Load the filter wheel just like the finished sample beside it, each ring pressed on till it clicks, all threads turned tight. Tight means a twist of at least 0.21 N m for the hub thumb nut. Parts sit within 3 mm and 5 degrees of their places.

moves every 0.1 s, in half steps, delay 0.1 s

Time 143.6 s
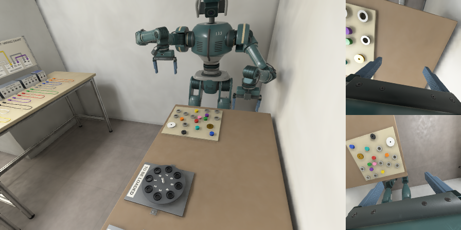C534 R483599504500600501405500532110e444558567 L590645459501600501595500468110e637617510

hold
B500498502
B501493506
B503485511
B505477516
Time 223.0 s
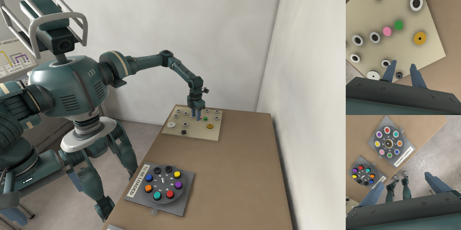C534 R421599307500600501422500438110e348560309 L522653462499600500544501410037e482580522

L528530583500520500500
L522540562500518500500
L512540539501514498500
L508534519501510498500
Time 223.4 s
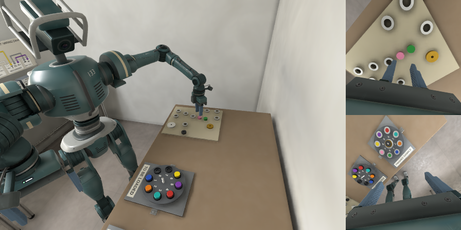C534 R421599308500600501422500438110e348560309 L528658479499600500531500405037e478574527

L502522507500506500500
hold
hold
hold
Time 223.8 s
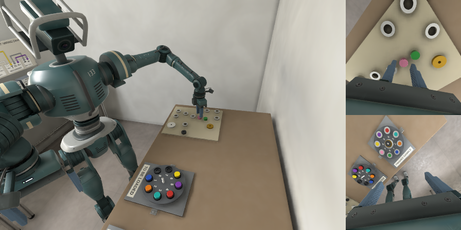C534 R421599307500600501422500438110e348560309 L529663482499600500527500404037e479575527

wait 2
L501508498
L500516497
L498520499
L500516500
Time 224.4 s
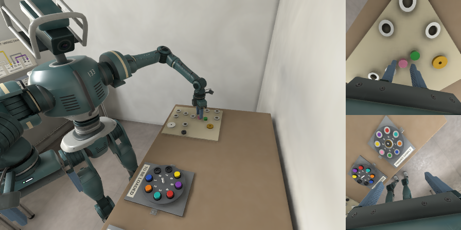C534 R421599307500600501422500438110e348560309 L529665481499600500527500404037e479576526

L502512501
L500508500
hold
hold
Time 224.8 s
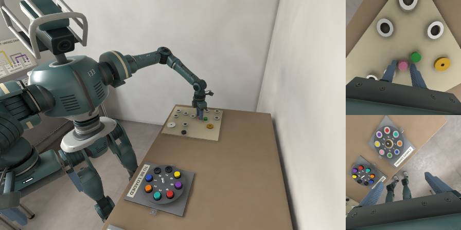C534 R421599307500600501422500438110e348560309 L529668481499600500527500404037e480578526

hold
hold
hold
L500500500500500500482
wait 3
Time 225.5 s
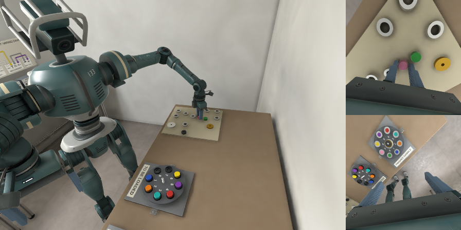C534 R421599307500600501422500438110e348560309 L529668481499600500527500404025e480578526

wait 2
L500492500500500500493
L500480500500500500504
L500464497
L495448491500496500500
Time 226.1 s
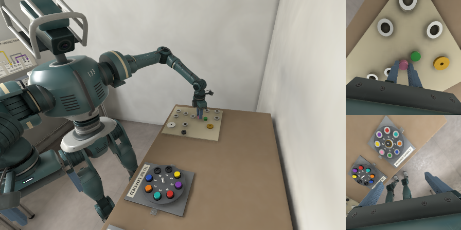C534 R421599307500600501422500438110e348560309 L529666481499600500527500404023e479577526

L486440470500494500500
L472440443502492501500
L462454420502492501500
L457470405500490500500
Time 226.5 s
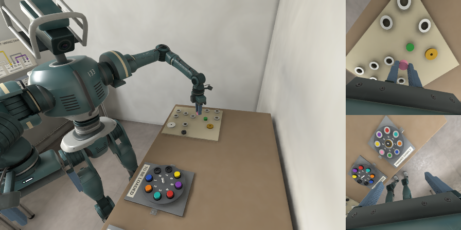C534 R421599308500600500422500438110e348560309 L526654475499600500530501405023e478574527

L452484398500490500500
L451492395500492500500e535544454
L452498398499492502500
L453500397499492502500
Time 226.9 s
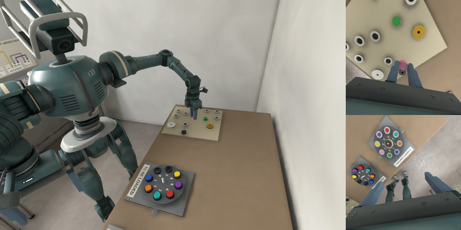C534 R421599308500600500422500438110e348560309 L516650455500600501537501407023e484582520

L450500397500492500500
L451500395500492500500
L451500395500490500500
L451500395500490500500
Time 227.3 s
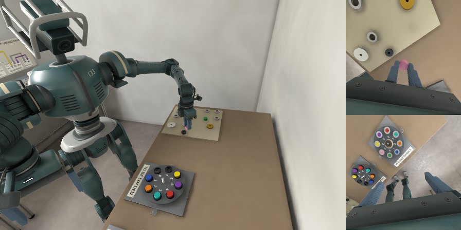C534 R421599307500600500422500438110e348560309 L505650430499600501543501410023e493595501

L451500395500492500500
L453500397500492500500
L453500397498492499500e508524398
L453502397498492499500e503520396
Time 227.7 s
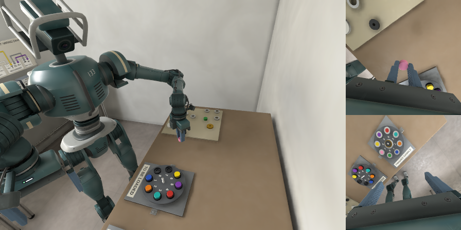C534 R421599307500600500422500438110e348560309 L496650411499600501548501412023e495601485

L453506399497490500500e494520397
L454512405499490502500e487520402
L460518416500492500500
L469526433500494500500
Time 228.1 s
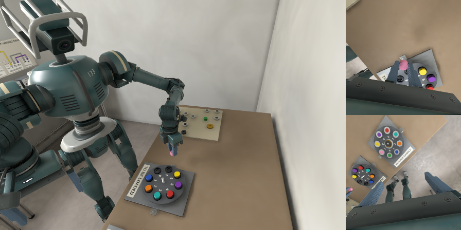C534 R421599307500600500422500438110e348560309 L486652388499600501555501416023e494606459

L480528455498494499500
L488526477
L496518492
L500510497499498502500
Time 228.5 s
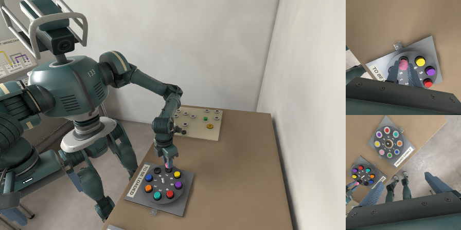C534 R421599307500600500422500438110e348560309 L482657380500600501557500418023e491608454

hold
L500500500500500500500
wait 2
L500504500
L500510500
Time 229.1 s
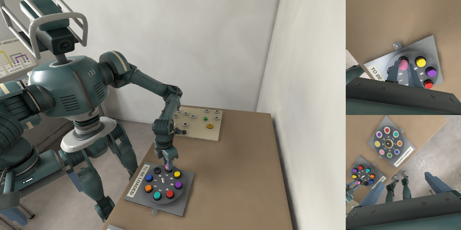C534 R421599307500600501422500438110e348560309 L482658379500600500558500418023e491609454

L499512502
L499512502
L500512500
L500512500
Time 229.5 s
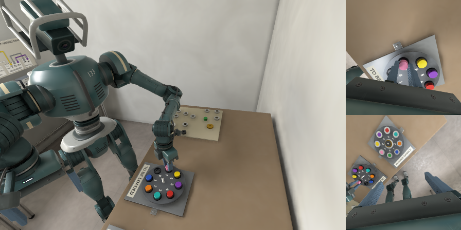C534 R421599307500600501422500438110e348560309 L482660380500600500558500418023e490610454

L500510500
L500508500
hold
hold
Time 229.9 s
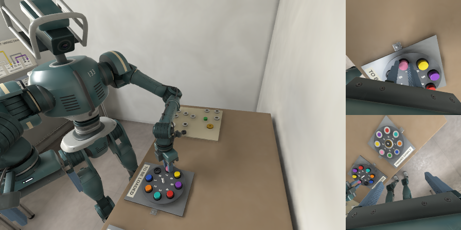C534 R421599308500600501422500438110e348560309 L482662379500600500558500418023e490610454

L500504500500500500510
L500504500500500500509
hold
hold
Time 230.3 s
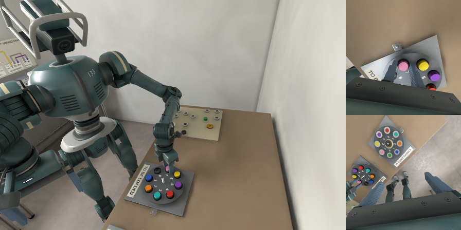C534 R421599307500600501422500438110e348560309 L482662379500600500558500418032e490611454

L500492500
L500480500
L505468509500498500504
L515462525500496500500
L528464548500492500500
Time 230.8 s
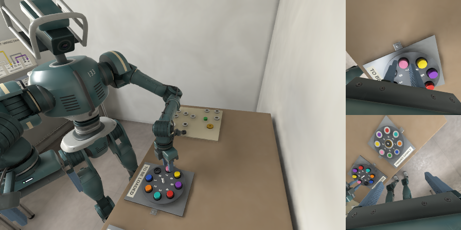C534 R421599307500600501422500438110e348560309 L482659380500600500558500419033e491609454

L541470570500492500500
L550482587502492501500
L555490594502490501500
L555496597500490500500
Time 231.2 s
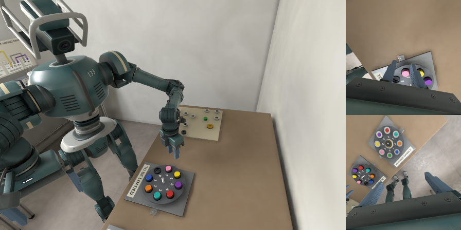C534 R421599307500600501422500438110e348560309 L490653393500600500562500422036e495606468

L555498597500492500500
L557500598500492500500
L557500598502492501500
L557500598502490501500
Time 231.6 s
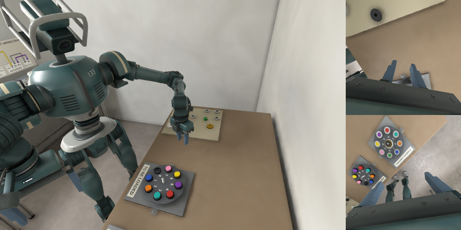C534 R421599307500600501422500438110e348560309 L501652414499600500567500426036e495601488

L557500598500490500500
L555500597501492498500
L557500598501492498500
L556502595500492500500
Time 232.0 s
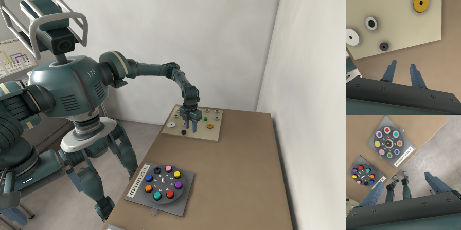C534 R421599307500600501422500438110e348560309 L513652434500600500572500431036e491594506

L556502595500490500500
L556502595500490500500
L557506598500490500500
L555512594500492500500
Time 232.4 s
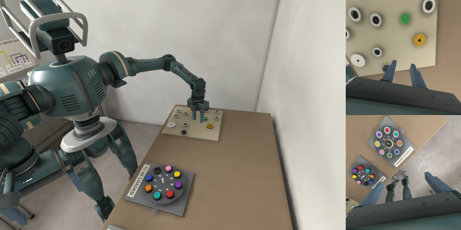C534 R421599307500600501422500438110e348560309 L525652455499600500577501436036e486586517

L551522589500492500500
L543532574500492500500
L531540554501492498500
L519540534503494500500
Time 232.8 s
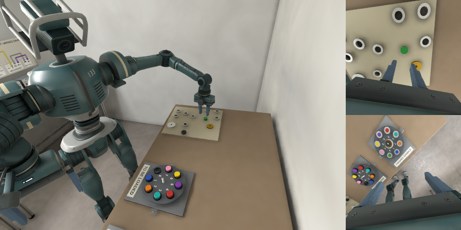C534 R421599308500600501422500438110e348560309 L535656473499600500580501440036e482581522

L509532515500496500500
L503520505500498500500
L500510500
hold
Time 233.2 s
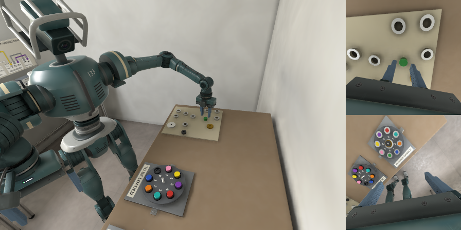C534 R421599307500600501422500438110e348560309 L538663478499600500582501443036e483583521

hold
hold
hold
L500508500
L500514500
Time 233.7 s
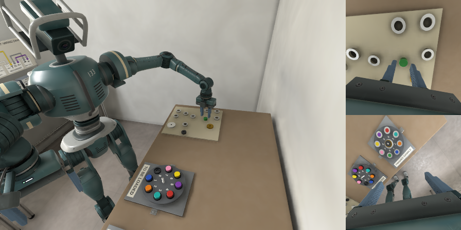C534 R421599307500600501422500438110e348560309 L538663477499600500582501443036e483583521

L500518500
L500516500
L500514500
L500510500
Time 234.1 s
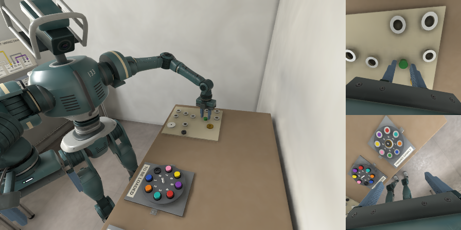C534 R421599307500600501422500438110e348560309 L538667477499600500582501443036e483585521

hold
hold
hold
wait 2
L500500500500500500483
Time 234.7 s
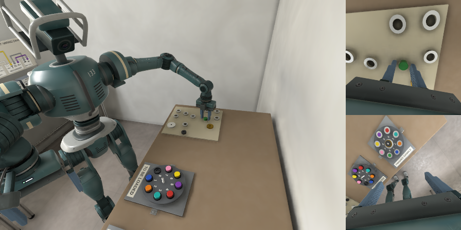C534 R421599307500600501422500438110e348560309 L538668477499600500582501443036e483585520

hold
hold
hold
L500500500500500500493
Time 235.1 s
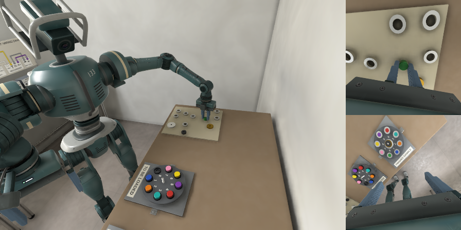C534 R421599307500600501422500438110e348560309 L538668477499600500582501443023e483585520

hold
L500492500
L500480500
L498464496
L494450492
L482442478
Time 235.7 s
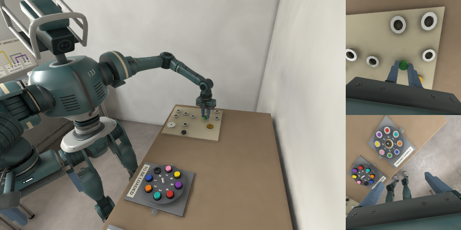C534 R421599307500600501422500438110e348560309 L537664477499600500582501443023e483584521

L468442453
L452452432
L444466417
L437482410e517516476
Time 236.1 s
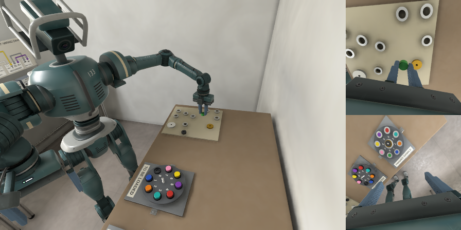C534 R421599307500600501422500438110e348560309 L531653468500600501582501443023e482581522

L436492408
L437496410
L436500408
L436500408
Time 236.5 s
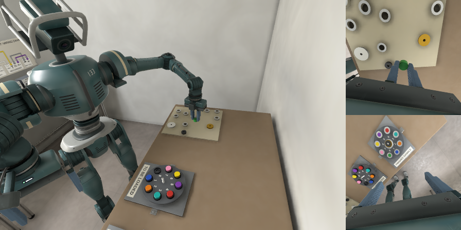C534 R421599307500600500422500438110e348559309 L517650447499600500582501443023e487588514

L436500408
L436500408e526540431
L436500408
L436500408
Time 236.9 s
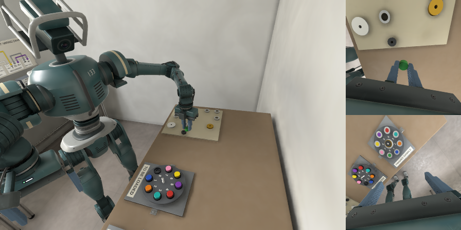C534 R421599307500600500422500438110e348560309 L505650430499600500582501443023e491595504

L437500410
L437500407
L437500407
L436502408
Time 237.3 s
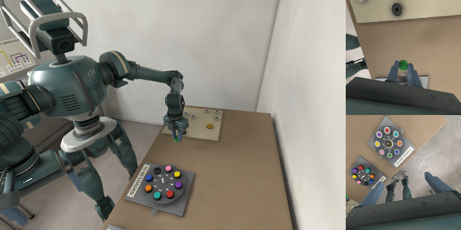C534 R421599308500600500422500438110e348560309 L492650411499600500582501443023e495603485

L437504410
L439508411
L442512416
L450520428
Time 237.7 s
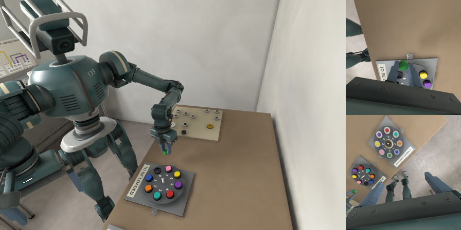C534 R421599307500600500422500438110e348560309 L478651392499600501582501443023e493609464

L460526444
L474528463
L485526480
L494518492
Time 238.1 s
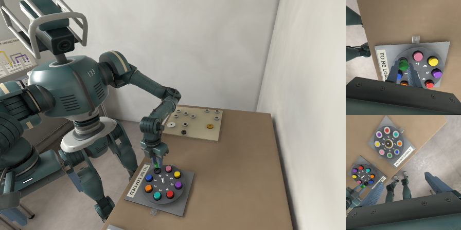C534 R421599307500600500422500438110e348560309 L470656379499600501582501443023e489612451

L498510499
hold
hold
hold
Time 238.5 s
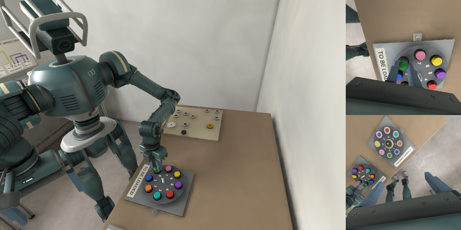C534 R421599307500600501422500438110e348560309 L469658378499600500582501443023e488613450

hold
L500504500
L500508500
L500512500
L500512500
L500512500
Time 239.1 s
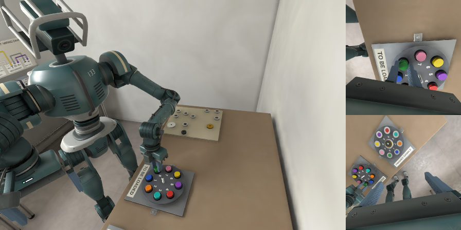C534 R421599307500600501422500438110e348560309 L469660379499600500582501443023e487613451

L500510500
L500508500
L500506500
L500504500
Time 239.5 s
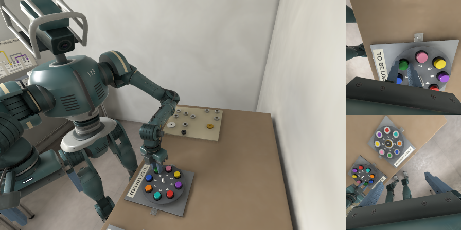C534 R421599307500600501422500438110e348560309 L469662379499600500582501443023e487614451

hold
hold
L500504500500500500510
L500504500500500500509
hold
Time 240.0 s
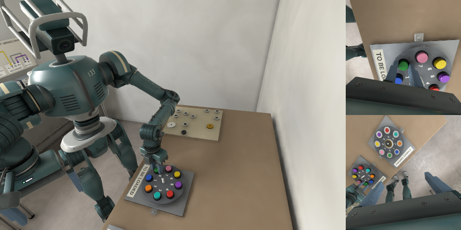C534 R421599307500600501422500438110e348560309 L469662379499600500582501443032e487614451

hold
L502494501
L502484501
L504470508500500500513
L508460522
